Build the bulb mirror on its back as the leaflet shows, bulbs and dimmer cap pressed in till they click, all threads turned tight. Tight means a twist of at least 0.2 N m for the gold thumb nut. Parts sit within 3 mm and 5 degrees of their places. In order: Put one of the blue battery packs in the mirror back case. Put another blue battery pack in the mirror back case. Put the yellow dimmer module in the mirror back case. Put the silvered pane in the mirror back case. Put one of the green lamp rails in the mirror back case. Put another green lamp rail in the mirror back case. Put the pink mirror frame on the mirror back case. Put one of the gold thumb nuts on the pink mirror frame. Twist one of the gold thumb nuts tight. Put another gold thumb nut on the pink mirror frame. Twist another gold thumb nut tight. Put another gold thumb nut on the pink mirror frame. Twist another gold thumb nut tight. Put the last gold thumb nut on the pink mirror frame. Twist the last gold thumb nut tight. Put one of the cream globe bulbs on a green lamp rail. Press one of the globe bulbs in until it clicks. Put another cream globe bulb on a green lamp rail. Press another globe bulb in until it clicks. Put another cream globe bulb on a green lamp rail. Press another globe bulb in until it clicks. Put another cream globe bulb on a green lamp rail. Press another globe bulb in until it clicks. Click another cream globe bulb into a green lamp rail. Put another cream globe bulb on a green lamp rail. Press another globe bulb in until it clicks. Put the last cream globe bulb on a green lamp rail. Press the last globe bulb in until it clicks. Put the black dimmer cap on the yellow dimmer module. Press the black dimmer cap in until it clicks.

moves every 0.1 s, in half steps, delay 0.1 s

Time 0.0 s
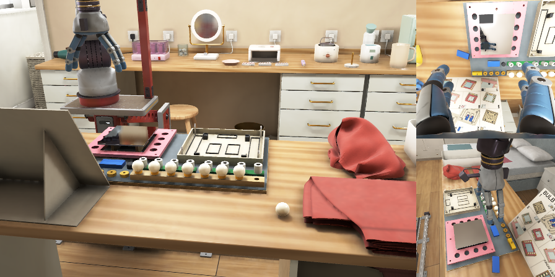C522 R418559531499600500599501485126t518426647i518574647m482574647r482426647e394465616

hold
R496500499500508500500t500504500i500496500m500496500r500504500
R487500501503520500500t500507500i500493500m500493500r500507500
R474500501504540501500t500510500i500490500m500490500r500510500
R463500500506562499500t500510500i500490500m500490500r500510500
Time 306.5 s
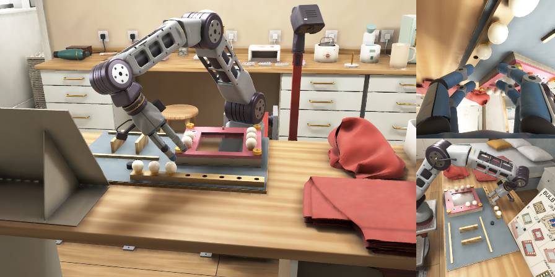C522 R475607491552582522463498593040t518472646i518528646m482528646r482472646e494538555

hold
hold
R500500500
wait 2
R500516500
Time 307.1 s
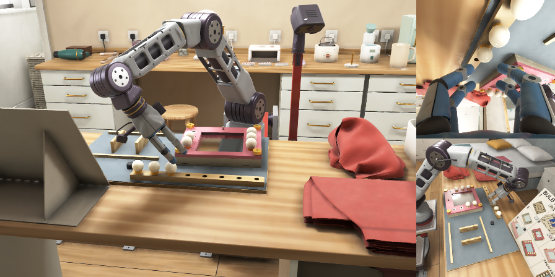C522 R475609491553582522463499593040t518472646i518528646m482528646r482472646e494538554

R500532500
R498536499
R500528500
R500516500
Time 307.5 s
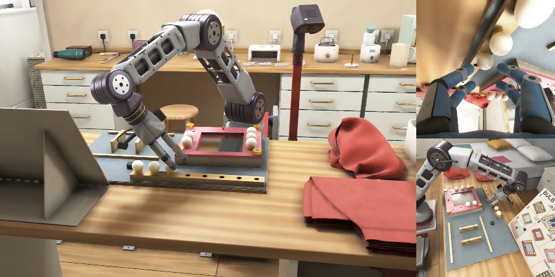C522 R475614491553582522463499593040t518472646i518528646m482528646r482472646e493539554

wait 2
Rt500501500i500499500m500499500r500501500
R500502500t500504500i500495500m500495500r500505500
Rt500508500i500492500m500492500r500508500
Rt500510500i500489500m500489500r500511500
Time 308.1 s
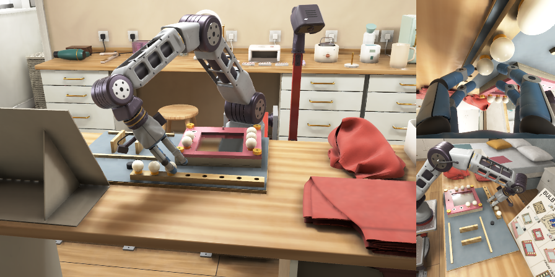C522 R475616491553582522463499593038t518473646i518527646m482527646r482473646e493540553

Rt500502499i500496499m500496499r500504499
Rt500507497i500488496m500489496r500511496
Rt500513494i500480491m500483492r500517492
Rt500517494i500477491m500480492r500520492
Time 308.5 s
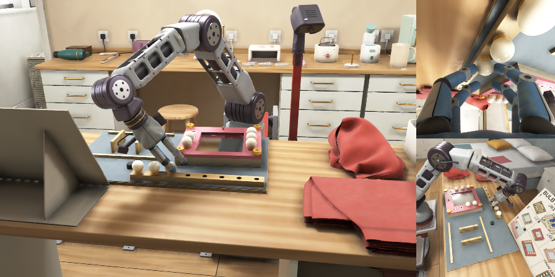C522 R475616491553582522463499593026t518479646i518521646m482517645r482483645e493540553

Rt500517494i500477491m500485494
R500496500t500517494
R500480500i500476491
R500460503
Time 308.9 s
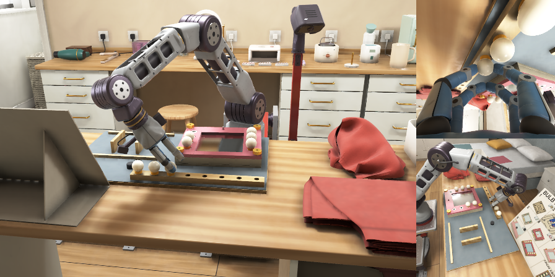C522 R475616491553582522463499593023t518481646i518520646m482506641r482494641e493540553

R503442517500496500500
R506436536500490500500
R514442567500482500500
R520454596500474500500
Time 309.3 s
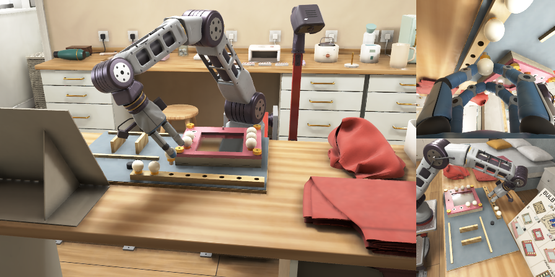C522 R476603496551582524459499591023t518480646i518519646m482506641r482494641e497533560

R524464614500470500500
R525476616500468500500
R525484619500466500500
R523492618503466500500
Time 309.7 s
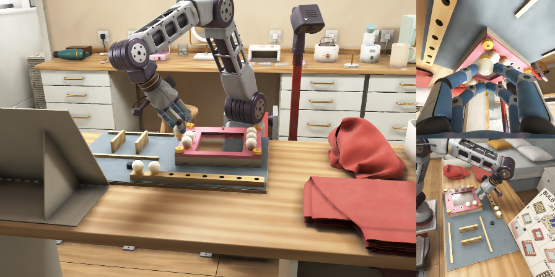C522 R481596520545583534440499580023t518481646i518519646m482506641r482494641e507521577

R521502614503468500500
R520512603500472500500
R515526572500480500500
R509540539502488501500
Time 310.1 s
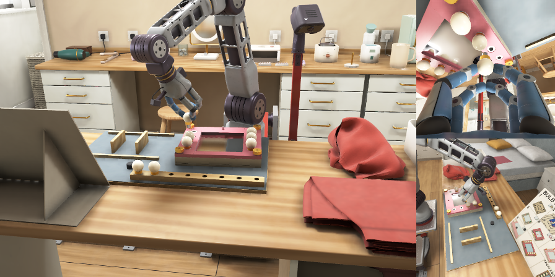C522 R485597544537582543424500565023t518481646i518519646m482506641r482494641e515515590

R502538514
R500524503
R500514500
R500508500
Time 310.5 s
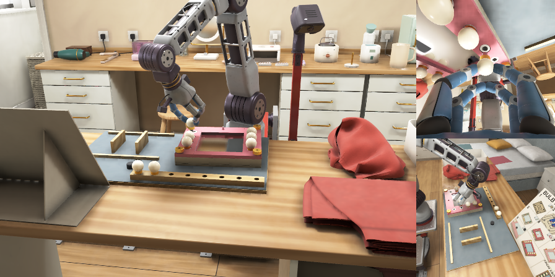C522 R486604547535582545422499563023t518481646i518519646m482506641r482494641e515515589

hold
hold
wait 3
R500502500
R500506500
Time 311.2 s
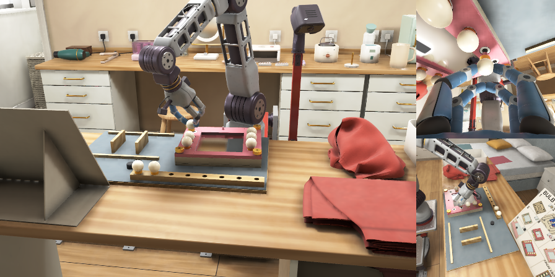C522 R486605547535582545422499563023t518481646i518519646m482506641r482494641e515515589

R499506502
R499506502
R500508500
R501512498
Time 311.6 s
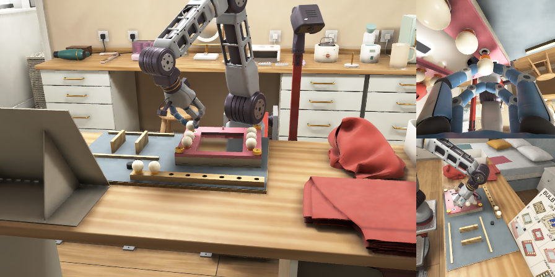C522 R486606547535582545422499563023t518481646i518519646m482506641r482494641e515515589

R500512500
R500512500
R500508500
hold
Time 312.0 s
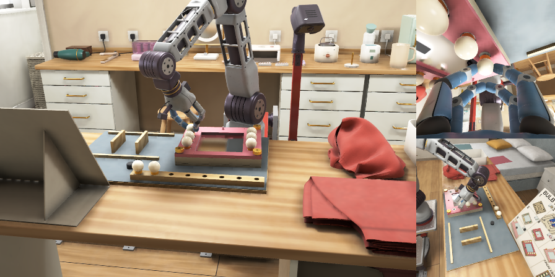C522 R486609547535582545422499563023t518481646i518519646m482506641r482494641e514516588

hold
R500504500t500513495i500482493m500493497r500507497
R500506500t500504499i500494498m500498499r500502499
Rt500499500i500501500m500501500r500499500
R500498500
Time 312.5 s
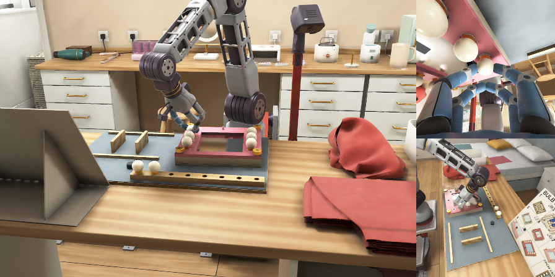C522 R486610547535582545422499563024t518480646i518520646m482506641r482494641e514516588

R499486502t500499500m500501500r500499500
R494476505i500501500m500501500r500499500
R486474512t500497500i500502500m500503500r500497500
R479480519t500493500i500506500m500511502r500489502
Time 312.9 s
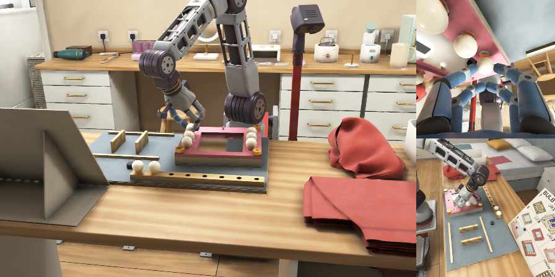C522 R485607548535582545422499563027t518478646i518521646m482508642r482492642e515515589

R476490520m500516504r500485504
R478500516t500497500m500515504r500485504
R487508511i500502500m500511503r500489503
R495514504m500506501
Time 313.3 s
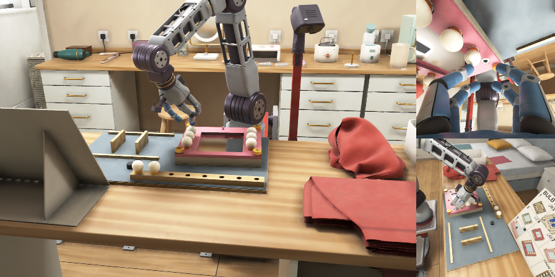C522 R480605552535582545422499563040t518471646i518527646m482523645r482477645e514515591

R500518500m500504501r500496501
R500522500
R500522503t502502501
R500522503t502503501
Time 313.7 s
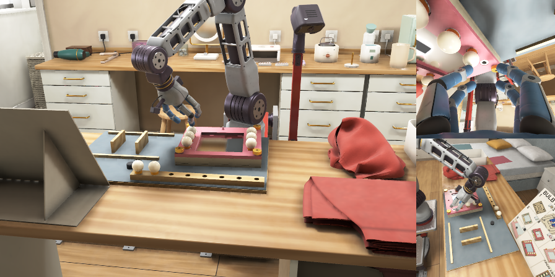C522 R480606551536583544422501562041t516470646i518527646m482527647r482473646e513515590

hold
hold
Rt504505501
Rt504506501
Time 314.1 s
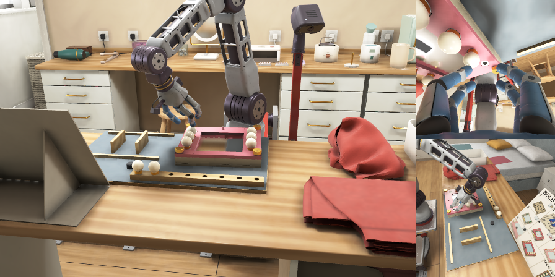C522 R481606551536583543422502562043t516469647i518527646m482528647r482472647e513515591

Rt505507501
R499518502t504508500
R499506502t504509500
R497492500t505509499
R494482488506504505500t504509499
R489476470505510504500
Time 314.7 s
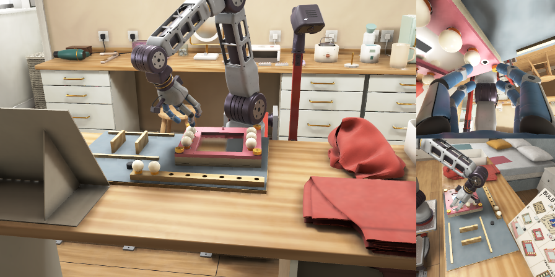C522 R480605552536582544422501562040t519471648i518527646m482528647r482472647e514515591

R481478437502522501500t499499499
R472480409502532501500t498495500
R470490392502536501500t497494500
R470496387500538500500
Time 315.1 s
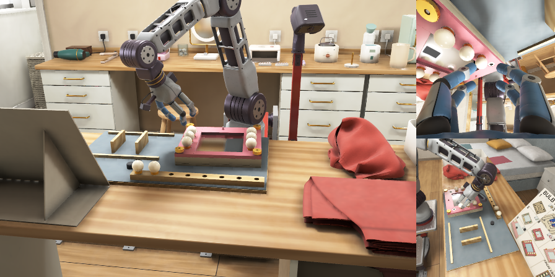C522 R475600536542582538434499575037t520475646i518527646m482528647r482472647e505520580

R469500386498540499500
R466504387498540499500
R467512388498540499500
R469520389500540500500
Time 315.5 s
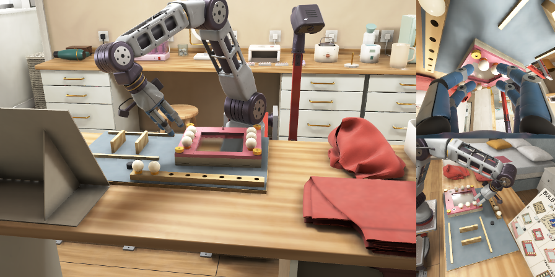C522 R470600514550582527455499589039t518472647i518527646m482528647r482472647e497528569

R475526405500534500500
R481532430498526499500
R489530460
R494524484497506500500
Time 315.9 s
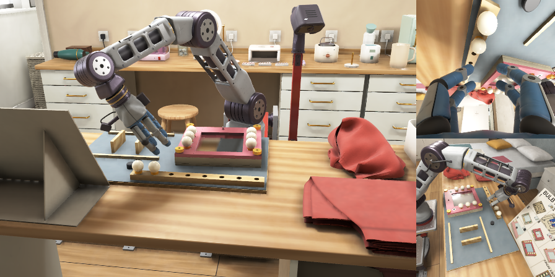C522 R464605494555582514478498598039t518472647i518527646m482528647r482472647e488538558

R500512497
R499506502
R500504500500500500500
R500502500
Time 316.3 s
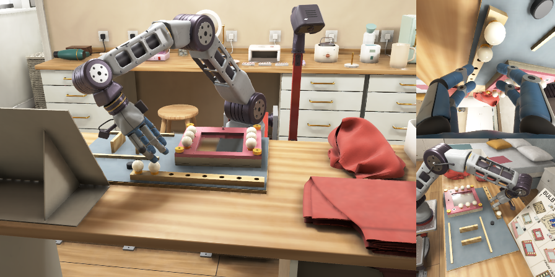C522 R464608492556582512480499598039t518472647i518527646m482528647r482472647e487540557

hold
hold
R500516500
R500532500
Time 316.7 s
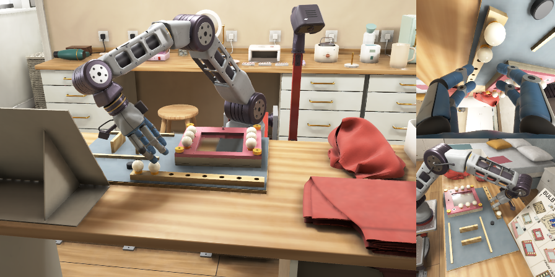C522 R464610492556582512480499598039t518472647i518527646m482528647r482472647e487540557

R500536500
R500528500
R500516500
hold
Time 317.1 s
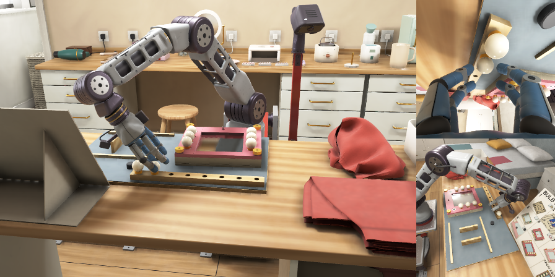C522 R464616492556582512480499598039t518472647i518527646m482528647r482472647e487541556

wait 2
Rt500503500i500497500m500496500r500503500
R500502500t500507500i500494500m500493500r500507500
Rt500510500i500490500m500490500r500510500
Rt500505500i500494500m500495500r500505500
Rt500502500i500499500m500495500r500505500
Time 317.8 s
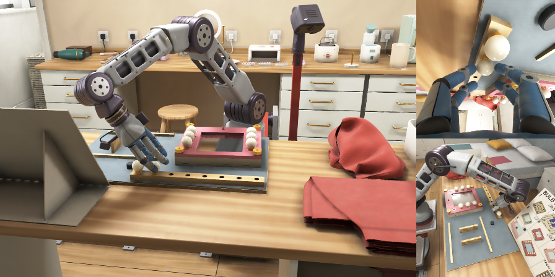C522 R464616492556582512480499598027t518479647i518522647m482521647r482479647e487541556

Rt500504499i500495499m500496499r500504499
Rt500511496i500485495m500487495r500513495
Rt500517494i500476491m500479491r500521491
Rt500518492i500474489m500479490r500520490
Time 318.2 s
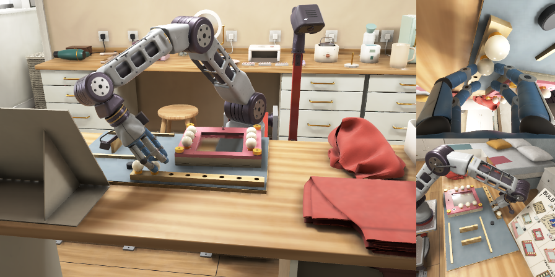C522 R464616492556582512480499598026t518480647i518521647m482515646r482485645e487541556

R500496500t500519493i500474489r500514494
R500480500i500474489m500489495
R502460504500498500500
R508448523500490500500i500473489
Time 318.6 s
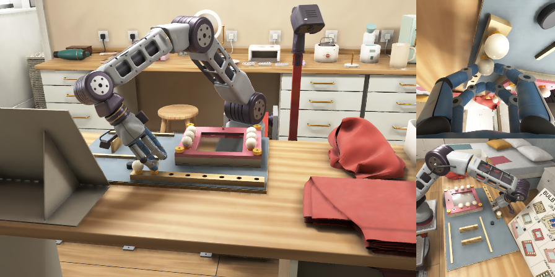C522 R464614492556582512480499598023t518481646i518520646m482505642r482494642e487541556

R518444547500482500500t500517493i500475489r500510495
R528448574500472500500t500516494i500476490m500491496r500509496
R535458595500464500500i500477491r500508497
R537466606502460501500t500515494i500478491m500492497r500507497
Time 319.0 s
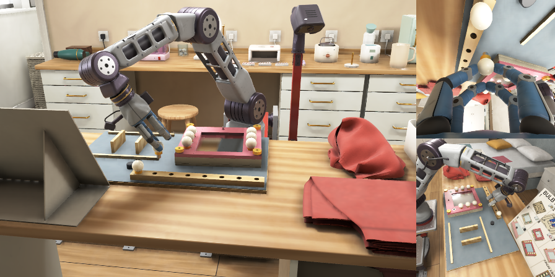C522 R468602504553582520465499594023t518481647i518520646m482506642r482494642e495530566

R539474610503458500500i500478492m500493497
R539480610501456498500t500514495i500479492r500506497
R539484610500456500500m500494497
R540490612502456501500t500513495i500480492
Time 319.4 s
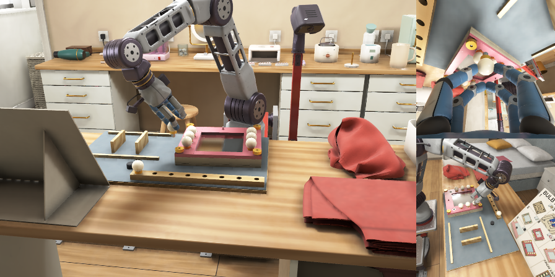C522 R475597525546582534441499581023t518481647i518521647m482506642r482494642e503522576

R541496611502458501500i500480493m500495498r500505498
R538504604502460501500i500481493
R534512593500462500500r500504498
R522528565501474498500
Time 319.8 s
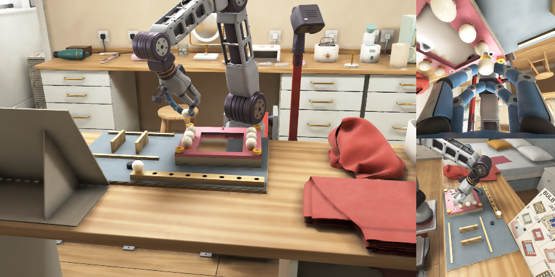C522 R484596549533582546420499559023t518481647i518521647m482506643r482494642e517514592

R511538535503486500500
R505536514502494501500
R502524504
R500514500
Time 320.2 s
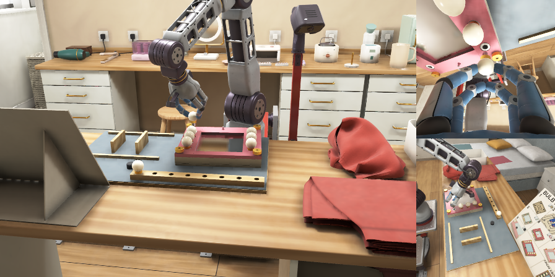C522 R487602559527582551412499548023t518481647i518521647m482506643r482494642e521512597

R498508499
hold
hold
hold
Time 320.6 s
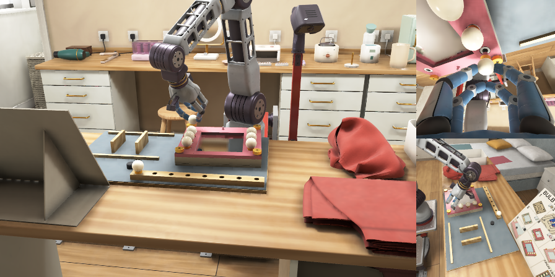C522 R487605559527582551412499548023t518481647i518521647m482506643r482494642e520513597

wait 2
R502504501
R502506501
R502506501
R500506500
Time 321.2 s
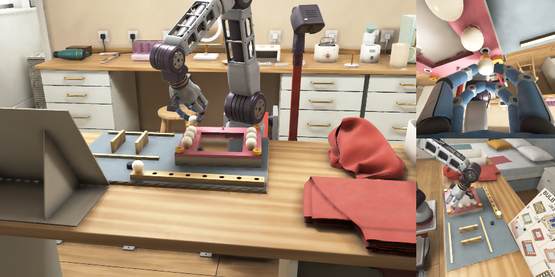C522 R487605559527582551412499548023t518481647i518521647m482506643r482494642e520513596

R500508500
R500510500
R500514500
R500514500
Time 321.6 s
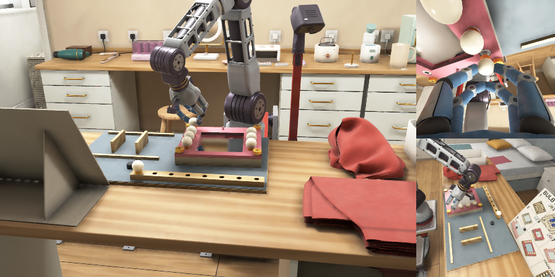C522 R487608559527582551412499548023t518481647i518521647m482506643r482494642e520513596

R500508500
hold
hold
R500504500t500510497i500485495m500496498r500504499
R500506500t500503499i500495499m500499500r500501500
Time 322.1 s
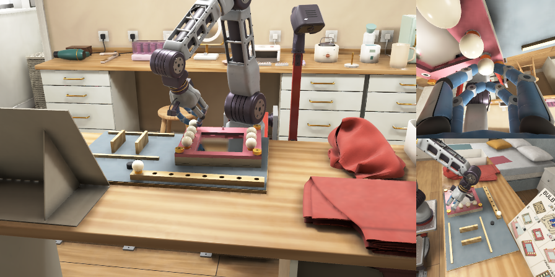C522 R487609559527582551412499548023t518481647i518521647m482506643r482494642e519513595

Rt500499500i500501500m500501500r500499500
R500498500
R499488502t500499500i500501500m500501500r500499500
R495476504m500501500r500499500
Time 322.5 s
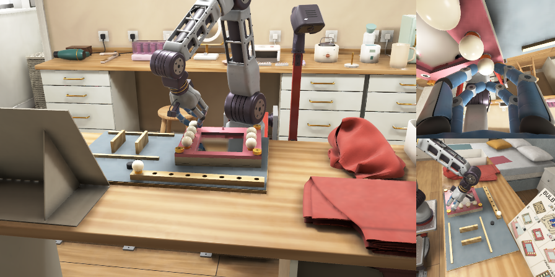C522 R487609559527582551412499548027t518479647i518523647m482507643r482492643e519513595

R483474510t500497500i500503500m500503500r500497500
R474480516t500494500i500506500m500513502r500487502
R471490516t500493500i500507500m500517503r500483503
R476500512m500516503r500485503
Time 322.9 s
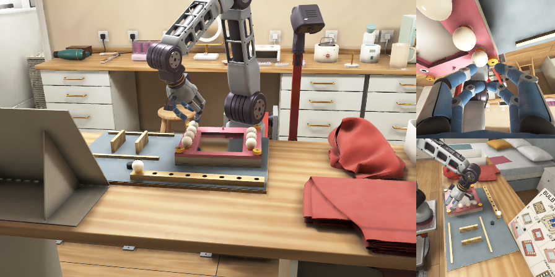C522 R484605561527582550412499548032t518476647i518525647m482511643r482489643e520513597

R485508507i500501500m500510502r500490502
R494514501m500506501
R499518502t501502499
R499522502
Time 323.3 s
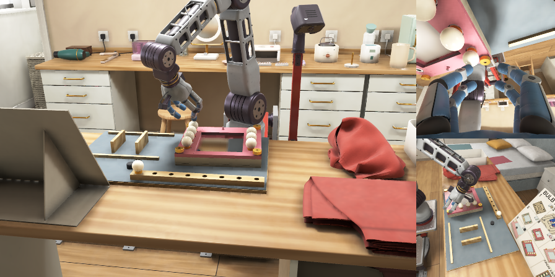C522 R481605562527582550412500548043t517470647i518529647m482527646r482473646e518513597

R499522502r500499500
R499522502t502504500
Rt503505501
Rt504505501
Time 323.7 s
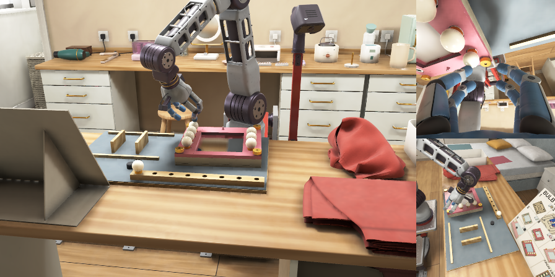C522 R481606562528582549412502548043t516469646i518528647m482528647r482473646e518513596

Rt504507501
Rt505507500
R499516502t505508500
R499506502t504508500
R498492499505500506500t505509500
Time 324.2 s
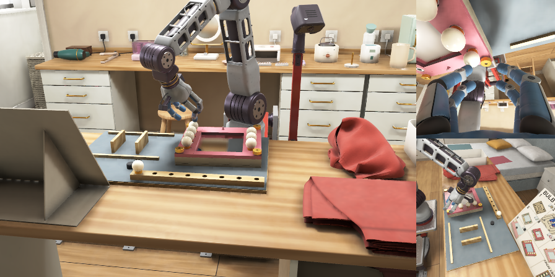C522 R481606562529582549412502548043t517470647i518528647m482528647r482472646e518513597

R492482487504496505500
R484474471502492504500
R473476441502480504500t499500499
R462480413502468501500t497495500
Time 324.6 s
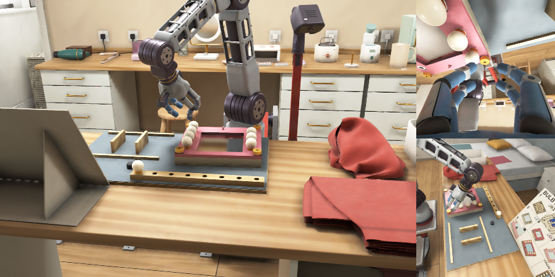C522 R478601558524582551410500543035t522478647i518528647m482528647r482472646e518513596

R455488398502462501500
R453492394500460500500
R452498392500458500500t499498500
R451502393500458500500
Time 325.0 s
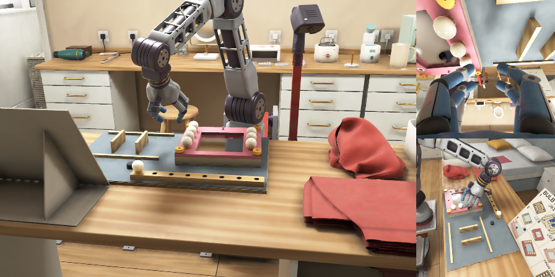C522 R468599536509582556401500516039t519473647i518528647m482528647r482472646e511519580

R453506394499460502500
R453508394499460502500
R451514393500458500500
R453520397500460500500
